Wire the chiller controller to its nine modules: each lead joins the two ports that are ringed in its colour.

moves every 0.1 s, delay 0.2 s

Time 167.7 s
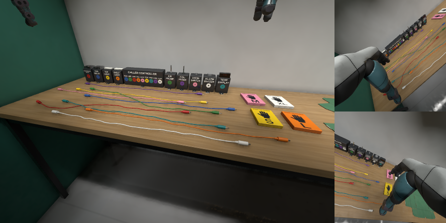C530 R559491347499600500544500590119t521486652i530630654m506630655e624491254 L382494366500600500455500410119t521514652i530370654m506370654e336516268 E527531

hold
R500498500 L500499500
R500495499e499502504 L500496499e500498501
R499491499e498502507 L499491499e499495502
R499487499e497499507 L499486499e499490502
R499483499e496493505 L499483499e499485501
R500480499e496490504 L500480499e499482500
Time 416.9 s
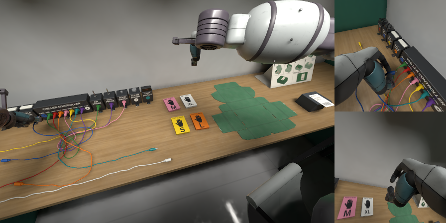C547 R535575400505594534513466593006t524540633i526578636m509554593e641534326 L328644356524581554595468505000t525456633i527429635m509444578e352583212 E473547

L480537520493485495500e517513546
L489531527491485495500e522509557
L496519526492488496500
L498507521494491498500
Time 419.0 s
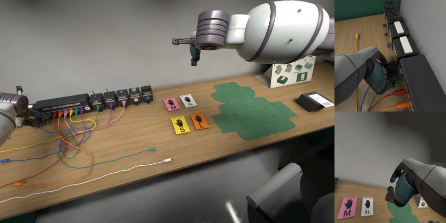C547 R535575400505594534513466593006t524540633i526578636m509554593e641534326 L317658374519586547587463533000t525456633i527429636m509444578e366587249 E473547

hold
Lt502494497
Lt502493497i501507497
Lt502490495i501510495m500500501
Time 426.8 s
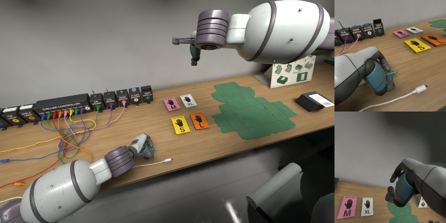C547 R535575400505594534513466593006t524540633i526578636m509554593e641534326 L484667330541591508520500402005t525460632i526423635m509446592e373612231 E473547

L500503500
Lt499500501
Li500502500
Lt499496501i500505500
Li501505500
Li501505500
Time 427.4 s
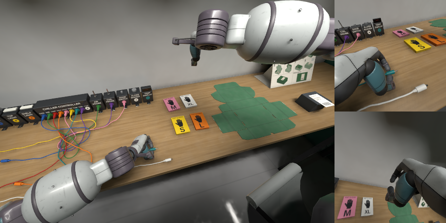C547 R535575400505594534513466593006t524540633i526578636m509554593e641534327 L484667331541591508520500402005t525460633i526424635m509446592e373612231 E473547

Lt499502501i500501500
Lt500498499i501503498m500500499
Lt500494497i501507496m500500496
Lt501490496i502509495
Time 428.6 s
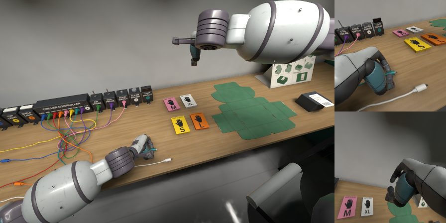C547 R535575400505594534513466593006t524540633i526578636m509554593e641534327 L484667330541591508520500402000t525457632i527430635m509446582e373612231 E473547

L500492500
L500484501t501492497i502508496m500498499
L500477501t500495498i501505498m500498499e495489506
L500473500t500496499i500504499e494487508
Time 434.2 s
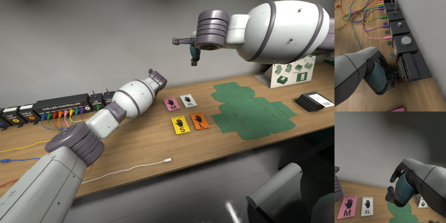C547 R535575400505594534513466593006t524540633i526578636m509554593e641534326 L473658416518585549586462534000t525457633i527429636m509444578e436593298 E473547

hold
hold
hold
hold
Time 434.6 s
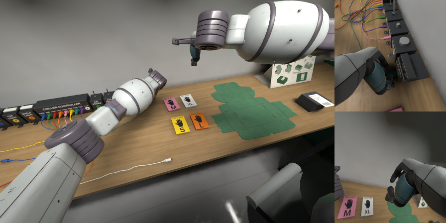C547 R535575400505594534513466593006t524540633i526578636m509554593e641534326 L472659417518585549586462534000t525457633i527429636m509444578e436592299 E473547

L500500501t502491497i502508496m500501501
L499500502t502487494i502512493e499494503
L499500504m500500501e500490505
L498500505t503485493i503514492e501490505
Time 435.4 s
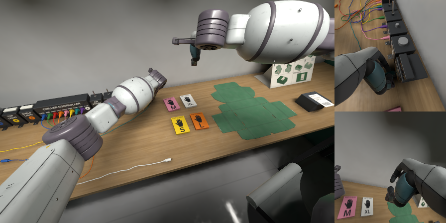C547 R535575400505594534513466593006t524540633i526578636m509554593e641534327 L472658418518585549586462534000t524456633i527430635m509444579e436589301 E473547

Lt506473484i506525483
L497500505
L497500509
L497500511
L497500511
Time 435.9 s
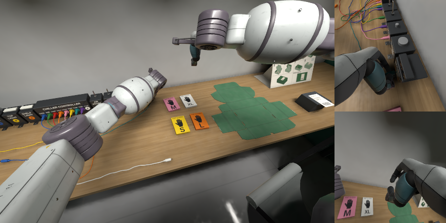C547 R535575400505594534513466593006t524540633i526578636m509554593e641534327 L472658419518585549586462534000t524456633i527430636m509444579e437588301 E473547

L496500510t505474484i506526482
L496501508
hold
L498501507
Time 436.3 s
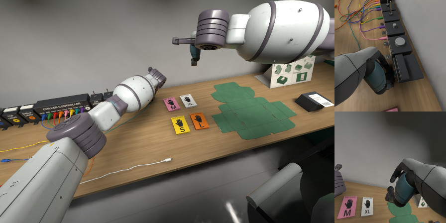C547 R535575400505594534513466593006t524540633i526578636m509554593e641534327 L471658421518585549586462534000t523455633i527429636m509444579e439588302 E473547

hold
hold
L499501504t503487493i503515492
L499501501t501500500i500501500
L500501500t500501500i500499500
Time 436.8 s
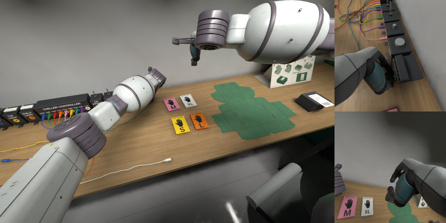C547 R535575400505594534513466593006t524540633i526578636m509554593e641534327 L471658421518585549586462534000t522455633i527429636m509444579e438588302 E473547

L500501500
L500498498t500500499i500499500
L499492495t501501500i500499500
L499484490499501501500t500505500i499495500m500500501
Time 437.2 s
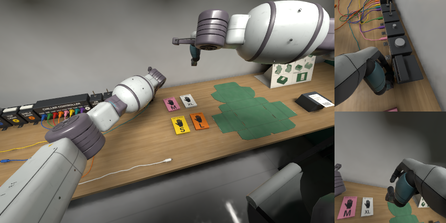C547 R535575400505594534513466593006t524540633i526578636m509554593e641534326 L471658420518585549586462534001t522457633i527427636m509444579e437588301 E473547

L499475484499503501500t501505500i499494499m500501506e475493496
L504467475499507501500t501503500i499496499m500502509e464486495
L506462467498511502500t502500500i500499499m500502509e458483493
L498464462497514503500m499500507e452484487
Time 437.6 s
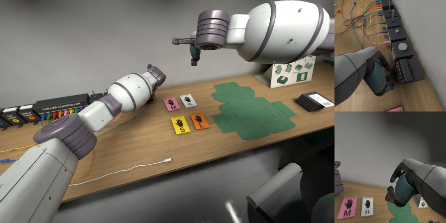C547 R535575400505594534513466593006t524540633i526578636m509554593e641534326 L472649413519586548588464531007t523461633i526422636m509446584e428585299 E473547

L485469459497515503500i500501500m499499505e447488482
L472474459497516503500m500499504e442482477
L466478460496516503500e442479474
L463478461496515502500e444479470
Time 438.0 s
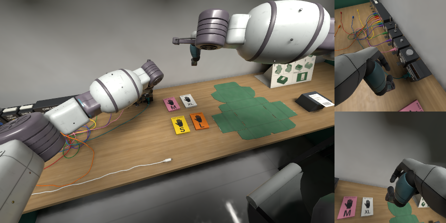C547 R535575399505594533513466593006t524540633i526578636m509554593e641534326 L467636397523588541594469513006t524460633i526423635m508446592e407579293 E473547

L464482460496515502500e447484467
L463480460497515503500e450484464
L463480460497515503500e453483462
L463479461497515503500e455482461
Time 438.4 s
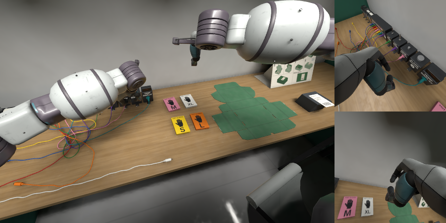C547 R535575399505594534513466593006t524540633i526578636m509554593e641534326 L453627380527591532596473494006t524460633i526423635m509446593e385572280 E473547

L464480461497514503500e458482459
L464479461497513503500e461482457
L465475462497513502500e463480455
L465477461497512502500e466481454
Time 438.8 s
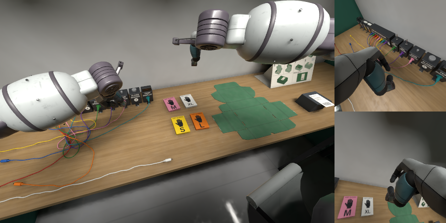C547 R535575400505594534513466593006t524540633i526578636m509554593e641534326 L437618362529593523594477474006t524460633i526423635m509446593e368564263 E473547

L465476461498511502500e469481452
L465475462498511502500e472481451
R499501500 L466476462497511502500e475485450
R495508501499501502500 L466475463498510502500e478491449
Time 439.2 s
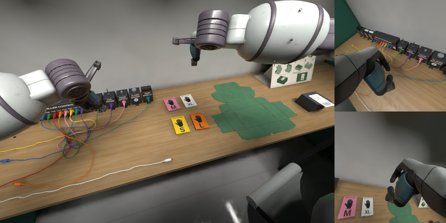C547 R535575400505594534513466593006t524540633i526578636m509554593e641534326 L424609348529594517590479461006t524460633i526423635m509446593e355557243 E473547

R489516504499503504500 L466473463498509502500e481489448
R482529506497505507500 L465474464498509502500e483486447
R477535508497506509500 L465473465498509501500e486483447
R475541507496506510500 L464473466498508501500e489485447
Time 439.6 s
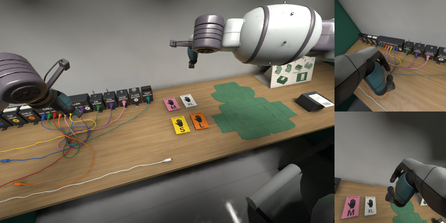C547 R531581401501595532518469593006t524540633i526578636m509554593e638535330 L410599332528595511584481450006t524460633i526423635m509446593e347552222 E473547

R475540507497507511500 L464472467498508501500e492486448
R475539506497507511500 L464471467498508502500e494486448
R475541505497507510500 L465472465498507502500e496489448
R475540506497506510500 L466472465499507501500e499488447
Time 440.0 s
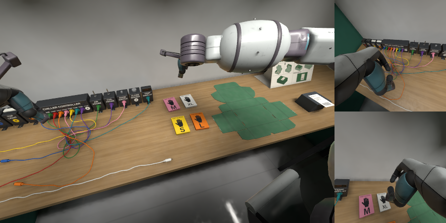C547 R520598404490596528531477592006t524540633i526578636m509554593e629538337 L396587318527596506578482441006t524460633i526423635m509446593e343546200 E473547

R476539506497506510500 L466472464499507501500
R480532505497505509500 L467473463498507501500
R485523503498504507500 L469472461498507501500
R493512502 L471472460499507501500
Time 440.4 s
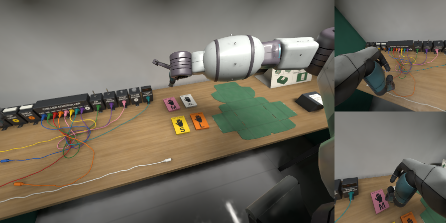C547 R510613406479595525542486590006t524540633i526578636m509554593e621544343 L382576303525597502572482433006t524460633i526423635m509446593e344541179 E473547

R497504500 L472472459499507502500
L472472460498507502500
L471473462498507501500
L475478470499506501500
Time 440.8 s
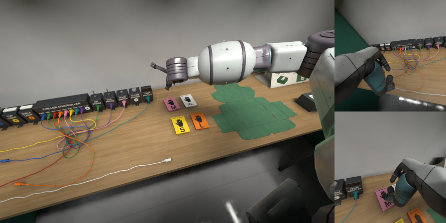C547 R508616406476594525544488589006t524540633i526578636m509554593e619545344 L370564286523597498566483427006t524460633i526423635m509446593e348540160 E473547

L481484479499504501500
L491491489
L497497497
hold
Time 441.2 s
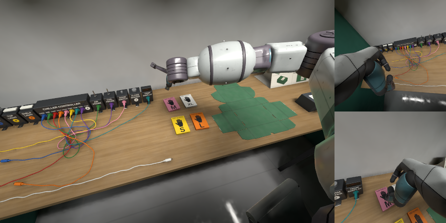C547 R508616406477594525544488589006t524540633i526578636m509554593e619545345 L362557277522598496561483423006t524460633i526423635m509446593e351539151 E473547

hold
hold
B502502506
B506507515
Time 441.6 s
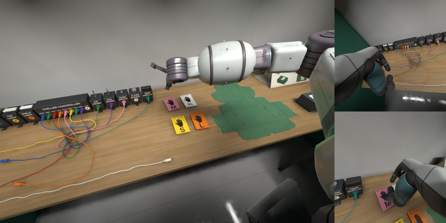C547 R508616406477594525544488589006t524540633i526578636m509554593e619545344 L362557276521598495561483423006t524460633i526423635m509446593e351539151 E473547

B512512528
B516517539
B520522549
B524526558
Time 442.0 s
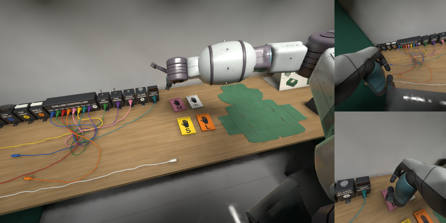C547 R507616406476594525544488589006t524540633i526578636m509554593e618545344 L362557277521598495562483423006t524460633i526423635m509446593e350539151 E473547

B527530566
B529533573
B530535578
B532537582
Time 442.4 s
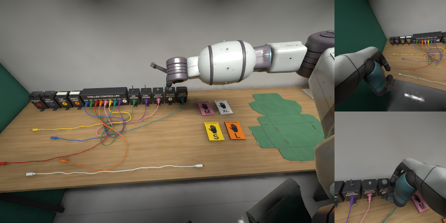C547 R508616406476594524544488589006t524540633i526578636m509554593e618545344 L362557276521598495561483423006t524460633i526423635m509446593e350539151 E473547

B532538584
R500499499 B532538584
B532537582
B531535579
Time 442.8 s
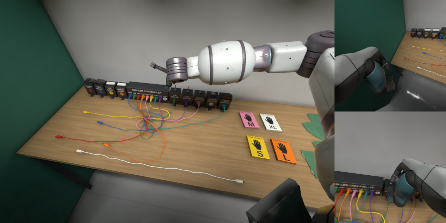C547 R508616406477594524544488589006t524540633i526578636m509554593e619545344 L362557276521598495561483423006t524460633i526423635m509446593e351539150 E473547

B529533574
B526530567
B523526559
B520522550
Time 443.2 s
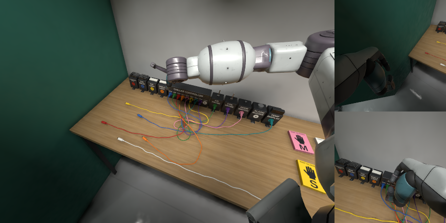C547 R508616406477594524544488589006t524540633i526578636m509554593e619545344 L362557276522598495561483423006t524460633i526423635m509446593e351539150 E473547

B517518540
B512513529
B507507518
hold
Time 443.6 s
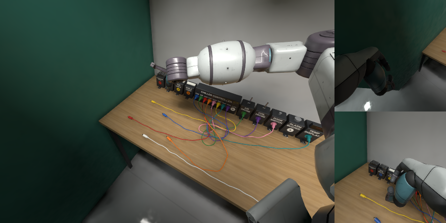C547 R508616406477594524544487589006t524540633i526578636m509554593e621545343 L362557277522597495561483423006t524460633i526423635m509446593e352539152 E473547

hold
hold
hold
hold
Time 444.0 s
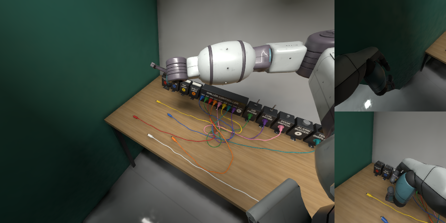C547 R508616406477594525544488589006t524540633i526578636m509554593e618545344 L362557277521598495561483423006t524460633i526423635m509446593e350539151 E473547

hold
hold
hold
hold
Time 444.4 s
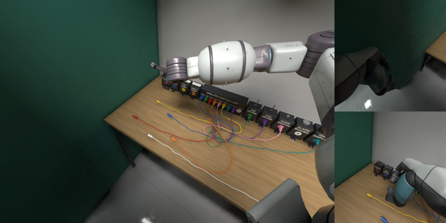C547 R508616406477594525544487589006t524540633i526578636m509554593e619545344 L362557277522598495561483423006t524460633i526423635m509446593e351539151 E473547

hold
R495509505499501502500
R488519510499503504500
R482531516498505506500
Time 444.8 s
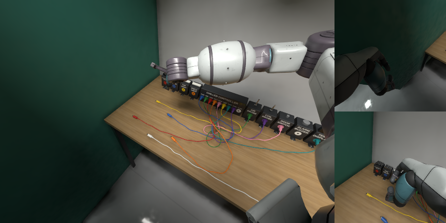C547 R507617407476594524544488589006t524540633i526578636m509554593e618546345 L362557277521598495561483423006t524460633i526423635m509446593e351539151 E473547

R478539520497506508500
R478544520497505508500
R480544516498504507500e476519510
R485543512499503505500e478518508
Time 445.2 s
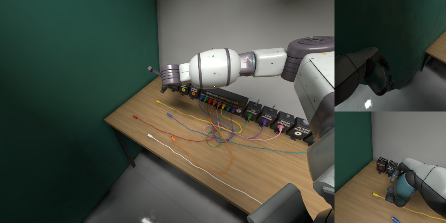C547 R498634415468592523552497586006t524540633i526578636m509554593e609553349 L362557276521598495561483423006t524460633i526423635m509446593e351539151 E473547

R489542509499502503500e481519506
R492541506500501502500e483520504
R493540504e485519503
R495532503e488515502
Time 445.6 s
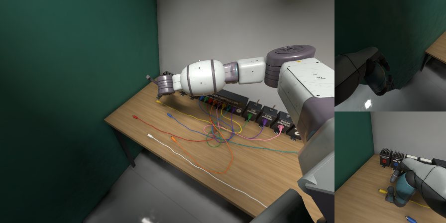C547 R493651418465591522554500584006t524540633i526578636m509554593e601560352 L362557276521598495561483423006t524460633i526423635m509446593e351539151 E473547

R497524501
R499512500
hold
hold
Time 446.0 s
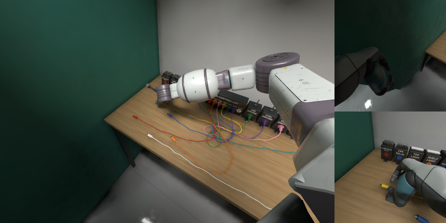C547 R492659419465591523554500584006t524540633i526578636m509554593e597565352 L362557276521598495561483423006t524460633i526423635m509446593e351539151 E473547

hold
R496506506500502500500
R491511511
R491515510500502500500
